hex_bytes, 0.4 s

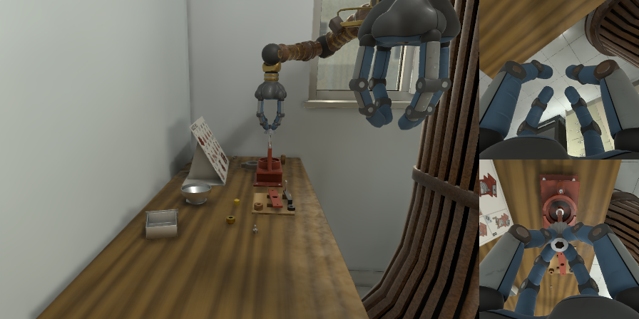R 127 179 1314, 0 100 0, 66 0 -75, 19, tips 0 -19 179, 22 0 179, 0 20 179, -21 0 179. L 246 53 500, 0 100 0, -9 0 100, 36, tips 0 28 179, 27 0 179, 0 -27 179, -27 0 179. Base. Camera 420, 0 24 97, 100 0 0

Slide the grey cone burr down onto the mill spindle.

80B8148B380482B81BFA8800800800800800800800800800800800800800800800800800800D1A800800800800800800800800800800800800800800800
